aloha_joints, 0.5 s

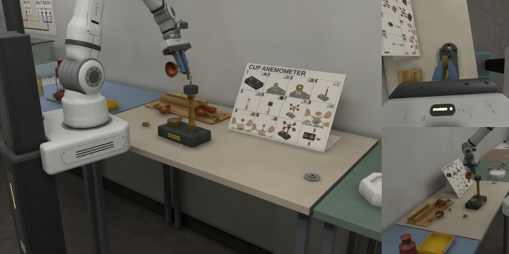R joints -15 13 121 -34 56 -60, 478 3 282, 5 -46 -88, -99 -12 0, 11. Torso joints 606. Base. Camera -444 -1187 594, 58 74 -34, 78 -63 -2
[-0.256, 0.223, 2.110, -0.593, 0.971, -1.052, 0.10, 0.606, 0.000, 0.000, 0.000]

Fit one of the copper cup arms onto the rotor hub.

[-0.248, 0.210, 2.162, -0.619, 0.931, -1.023, 0.00, 0.606, 0.000, 0.000, 0.000]
